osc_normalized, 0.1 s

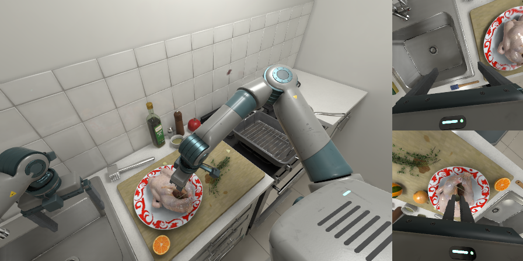R 486 41 158, 25 14 -96, -48 88 0, 14. L 527 378 220, 0 0 -100, -3 -100 0, 126. Base. Camera 111 161 788, 66 -35 -67, -50 -86 -4

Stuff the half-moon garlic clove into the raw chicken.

[0.004, 0.012, -0.070, 0.002, -0.006, 0.013, 0.83, 0.000, 0.000, 0.000, 0.000, 0.000, 0.000, -0.96, 0.000, 0.000, 0.000]
